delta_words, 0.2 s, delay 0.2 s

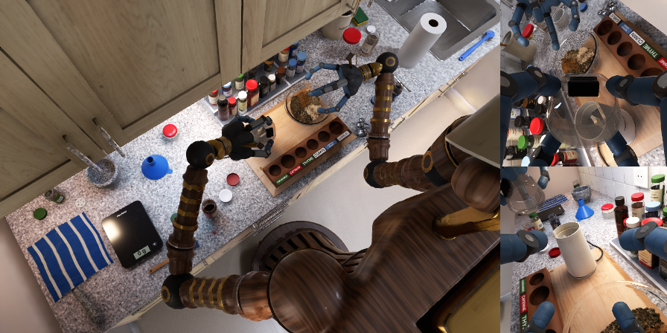R 288 1096 692, -91 26 -31, 6 85 53, 111, tips 0 -65 179, 65 0 179, 0 65 179, -66 0 179. L 72 1037 495, 65 56 52, 62 1 -78, 76, tips 0 47 178, 47 0 178, 0 -49 179, -49 0 179. Base. Camera 1333, 3 94 34, 100 -3 0

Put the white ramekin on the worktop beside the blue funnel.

R right 50 down 28 away 56 tipaway 7 cw 4 tipright 9 open 1t500500500i500500500m500500500r500500500 L down 10 away 15 cw 5 tipleft 13 close 15t500486495i480500493m499522493r522500492 B500500500
